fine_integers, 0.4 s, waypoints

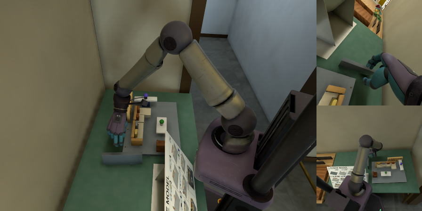R 492 114 142, 1 1 -100, -29 96 1, 35, tips 15 22 124, 23 72 125, 6 72 125, -10 40 66, -21 39 60. Base. Camera 112 560 889, 31 -67 -68, -89 -45 4
49172,11399,14198,-4612,30978,144,3550,1491,2164,12419,2337,7193,12535,636,7234,12491,-981,3997,6585,-2140,3878,5966,0,0,0

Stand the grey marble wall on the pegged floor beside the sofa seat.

47368,14989,12108,-7880,30405,60,3570,1502,2144,12420,2335,7199,12533,633,7241,12487,-988,4012,6574,-2118,3874,5971,28,-55,0
